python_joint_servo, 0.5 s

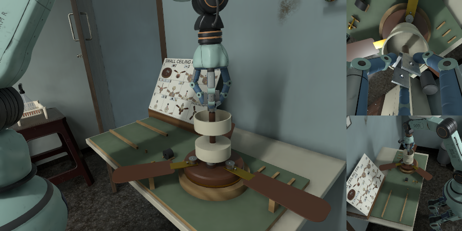R joints 41 21 89 7 64 46, 381 -333 1022, -1 0 -100, 0 -100 0, 34, tips 0 -22 146, 21 13 145, -23 14 146. Torso joints 239. Base. Camera -122 -612 1198, 72 60 -35, 61 -79 -8
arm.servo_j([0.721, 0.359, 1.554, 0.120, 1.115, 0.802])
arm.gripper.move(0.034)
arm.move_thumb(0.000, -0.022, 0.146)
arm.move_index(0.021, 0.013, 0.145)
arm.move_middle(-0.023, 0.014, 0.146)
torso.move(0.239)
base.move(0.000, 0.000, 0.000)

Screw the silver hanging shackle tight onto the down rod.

arm.servo_j([0.721, 0.365, 1.547, 0.119, 1.111, 1.853])
arm.gripper.move(0.019)
arm.move_thumb(0.000, -0.015, 0.143)
arm.move_index(0.004, 0.008, 0.138)
arm.move_middle(-0.004, 0.006, 0.139)
